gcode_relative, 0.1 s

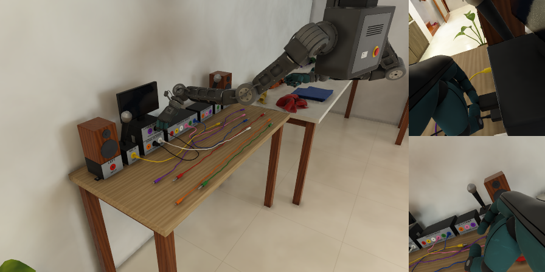R 344 -99 248, 8 89 -44, 99 -2 15, 9, tips 18 30 106, 18 64 108, 7 43 75, -10 40 66. L 542 660 113, 18 20 -96, 47 -88 -10, 0, tips 15 -38 106, 19 -54 109, 7 -45 63, -10 -43 56. Base. Camera -560 1273 726, 69 -56 -46, -63 -77 -1

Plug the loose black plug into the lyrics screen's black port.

T1 G91 G1 X0.0 Y0.0 Z0.0 A0.0 B0.0 C0.0 S9.0
T2 G91 G1 X1.4 Y0.4 Z0.5 A0.0 B0.0 C0.0 S0.6
M100 (base) 0.0 0.0 0.1
